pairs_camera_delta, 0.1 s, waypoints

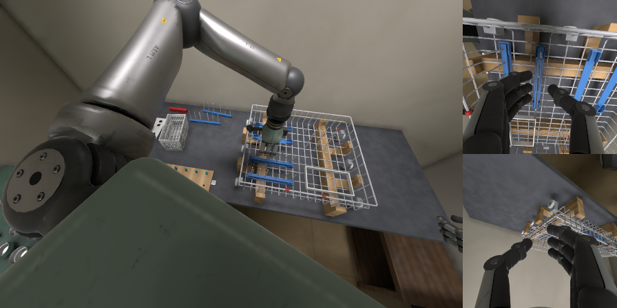R 615 194 427, -13 -13 98, -91 41 -6, 25, tips 0 -22 145, 23 20 147, 0 21 146, -23 20 147. L 152 -26 665, 0 54 84, 18 -83 53, 25, tips 0 23 145, 23 -21 146, 0 -20 146, -23 -20 147. Base. Camera 733, 0 -53 -85

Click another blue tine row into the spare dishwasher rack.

R: position x=-1 y=-1 z=+0 rotation rx=-0.1 ry=+0.1 rz=+0.0 thumb thumb_x=+0 thumb_y=+0 thumb_z=+0 index index_x=+0 index_y=+1 index_z=+0 middle middle_x=+0 middle_y=+0 middle_z=+0 ring ring_x=+0 ring_y=+0 ring_z=+0 | L: position x=-31 y=-19 z=-3 rotation rx=-0.3 ry=-0.7 rz=+0.4 grip=-1 thumb thumb_x=+0 thumb_y=+0 thumb_z=+0 index index_x=+0 index_y=+0 index_z=+0 middle middle_x=+0 middle_y=+0 middle_z=+0 ring ring_x=+0 ring_y=+0 ring_z=+0 | base forward=+0 left=+0 turn_left=+0.0
